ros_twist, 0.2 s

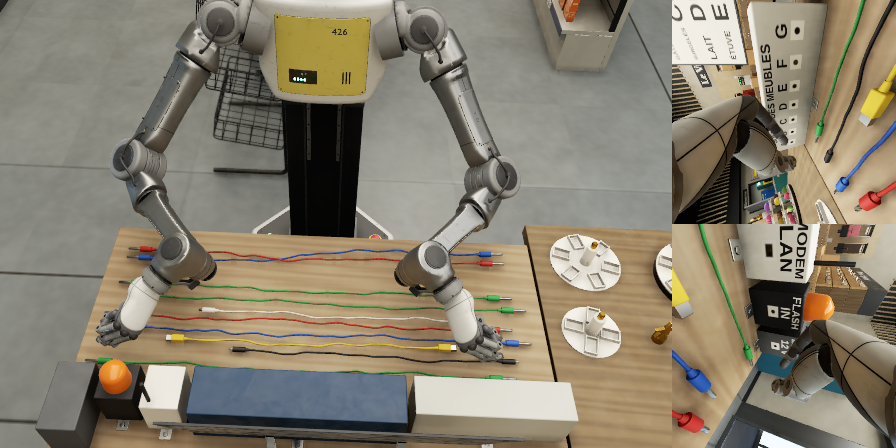R 719 -425 89, 0 -83 -56, 100 1 -1, 11, tips 15 31 135, 17 70 135, 7 47 80, -11 43 72. L 722 392 90, 4 83 -56, -100 5 1, 11, tips 15 -31 134, 16 -70 136, 7 -47 80, -10 -43 71. Base. Camera 1385 49 1246, -65 0 -76, -3 100 3

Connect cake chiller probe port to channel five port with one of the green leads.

right_twist: {linear: {x: 0.100, y: -0.002, z: -0.125}, angular: {x: 0.00, y: 0.00, z: 0.00}}
right_gripper: {position: 0.011}
right_thumb: {thumb_x: 0.000, thumb_y: 0.000, thumb_z: 0.000}
right_index: {index_x: 0.000, index_y: 0.000, index_z: 0.000}
right_middle: {middle_x: 0.000, middle_y: 0.000, middle_z: 0.000}
right_ring: {ring_x: 0.000, ring_y: 0.000, ring_z: 0.000}
left_twist: {linear: {x: 0.102, y: -0.001, z: -0.125}, angular: {x: 0.00, y: 0.00, z: 0.00}}
left_gripper: {position: 0.011}
left_thumb: {thumb_x: 0.000, thumb_y: 0.000, thumb_z: 0.000}
left_index: {index_x: 0.000, index_y: 0.000, index_z: 0.000}
left_middle: {middle_x: 0.000, middle_y: 0.000, middle_z: 0.000}
left_ring: {ring_x: 0.000, ring_y: 0.000, ring_z: 0.000}
cmd_vel: {linear: {x: 0.000, y: 0.000}, angular: {z: 0.00}}
